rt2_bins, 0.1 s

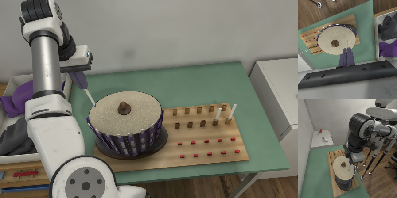R 694 378 395, 0 -9 -100, 7 99 -9, 1. Base. Camera 258 189 868, 61 0 -79, -7 -100 -6

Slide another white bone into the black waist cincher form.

0 127 139 122 127 129 142 255 128 128 128
